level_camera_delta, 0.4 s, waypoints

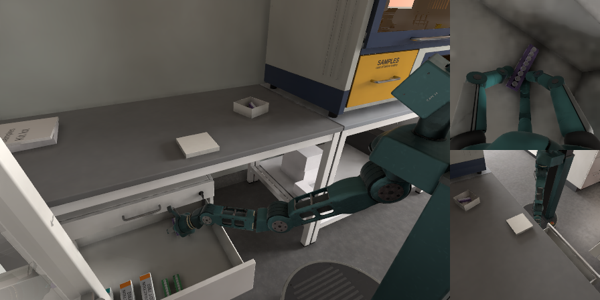R -198 870 758, -34 77 53, 88 5 48, 19, tips 0 -32 153, 9 5 152, -9 5 152. Camera 1338, 0 52 85, 100 0 0

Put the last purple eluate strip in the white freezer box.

R500500500500500500481t500511497i487492493m513493493
